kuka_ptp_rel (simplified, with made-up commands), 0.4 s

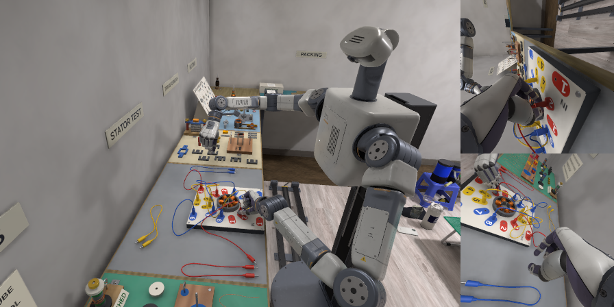R joints 47 65 -46 97 99 -68 -44, 520 -314 158, 0 0 -100, 43 90 0, 8, tips 15 30 125, 15 63 125, 6 43 74, -10 40 66, -21 39 59. L joints 26 39 -63 120 45 -38 -66, 413 -14 46, 67 -31 -67, 42 91 0, 0, tips 12 -38 123, 16 -59 126, 6 -44 66, -9 -40 59, -21 -39 53. Torso joints 718. Base. Camera 550 777 744, -9 -87 -48, -100 9 3

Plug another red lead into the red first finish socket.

R: PTP_REL {A1 -0.17, A2 0.39, A3 0.11, A4 0.50, A5 0.13, A6 0.20, A7 0.11}
R: GRIP(8.1)
L: PTP_REL {A1 -0.35, A2 0.15, A3 0.70, A4 2.29, A5 -1.25, A6 -0.24, A7 0.97}
L: SET_thumb({thumb_x 0.1, thumb_y 0.1, thumb_z -0.2})
L: SET_middle({middle_x 0.1, middle_y -1.2, middle_z -3.0})
L: SET_ring({ring_x -0.8, ring_y -1.5, ring_z -1.9})
L: SET_little({little_x -0.3, little_y -1.0, little_z -1.0})
